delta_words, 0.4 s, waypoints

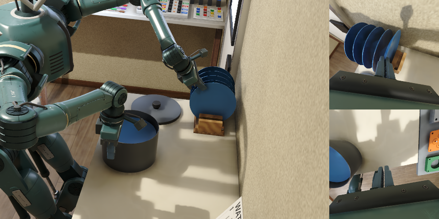R -85 898 1076, -1 100 0, -8 0 -100, 5. L 216 903 1508, 60 74 31, 14 28 -95, 2. Base. Camera 1081, 5 56 83, 100 -8 0

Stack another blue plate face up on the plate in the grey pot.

R left 1 up 1 tipaway 0 open 3 L left 19 up 77 near 10 tipnear 6 cw 2 tipleft 2 close 2 B500500500
